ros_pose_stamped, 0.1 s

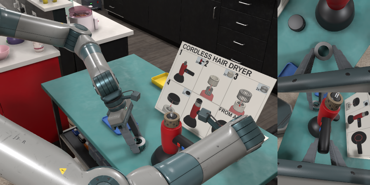R 701 -266 125, -4 64 -77, 93 30 20, 34. L 581 -44 19, 33 -18 -93, -48 -87 0, 56. Base. Camera 344 -876 770, 24 81 -53, 95 -30 -3
right_pose: {position: {x: 0.7012, y: -0.2658, z: 0.1252}, orientation: {x: -0.525, y: -0.780, z: -0.269, w: 0.206}}
right_gripper: {position: 0.0338}
left_pose: {position: {x: 0.5811, y: -0.0439, z: 0.0187}, orientation: {x: 0.950, y: -0.246, z: 0.186, w: 0.048}}
left_gripper: {position: 0.0557}
base: {forward: 0.0000, left: 0.0000, turn_left: 0.000}

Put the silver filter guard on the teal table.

right_pose: {position: {x: 0.7014, y: -0.2657, z: 0.1250}, orientation: {x: -0.526, y: -0.780, z: -0.269, w: 0.205}}
right_gripper: {position: 0.0238}
left_pose: {position: {x: 0.5809, y: -0.0439, z: 0.0177}, orientation: {x: 0.950, y: -0.246, z: 0.186, w: 0.048}}
left_gripper: {position: 0.0737}
base: {forward: -0.0001, left: -0.0001, turn_left: 0.000}
